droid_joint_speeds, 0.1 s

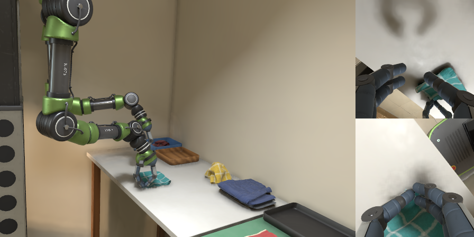R joints -26 -12 96 -35 -64 -114, 403 -122 821, -2 1 -100, -87 49 2, 0, tips 0 -9 145, 12 6 146, -12 6 146. L joints -9 -6 105 26 -67 153, 451 95 911, -10 -14 -99, 81 -59 0, 28, tips 0 23 145, 12 -22 146, -12 -22 146. Torso joints 754. Base. Camera -37 -1337 1376, 42 89 -20, 91 -42 6

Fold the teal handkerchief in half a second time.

[0.00, 0.00, 0.02, 0.01, -0.02, -0.01, 1.00, 0.000, -0.015, 0.005, 0.000, 0.024, 0.005, 0.000, 0.024, 0.001, 0.00, 0.00, 0.00, 0.00, 0.00, 0.00, 0.78, 0.000, 0.000, 0.000, 0.000, 0.000, 0.000, 0.000, 0.000, 0.000, 0.000, 0.000, 0.000, 0.00]
